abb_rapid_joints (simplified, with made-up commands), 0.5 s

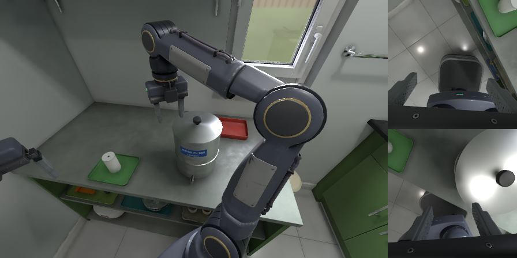R joints -8 3 3 77 -20 103 26, 381 -273 348, 0 1 -100, -32 -95 0, 62. L joints -27 18 2 75 -18 96 28, 429 122 312, 0 0 -100, 0 -100 0, 110. Torso joints 412. Base. Head -43 42. Camera 33 -57 652, 55 -50 -67, -68 -74 0
T_ROB_R: MoveAbsJ [-8.4,3.3,3.3,77.0,-20.1,103.3,26.5], v10, fine, tool0;
T_ROB_R: g_MoveTo 61.6;
T_ROB_L: MoveAbsJ [-26.9,18.1,1.6,75.1,-18.1,96.4,27.9], v10, fine, tool0;
T_ROB_L: g_MoveTo 110.0;
Set_torso [411.6];
Set_base [0.0,0.0,0.0];
Set_head [-42.6,42.0];

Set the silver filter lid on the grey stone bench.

T_ROB_R: MoveAbsJ [-1.7,-0.1,-3.3,79.9,-20.1,99.0,36.0], v150, fine, tool0;
T_ROB_R: g_MoveTo 56.2;
Set_base [0.1,-0.1,0.0];
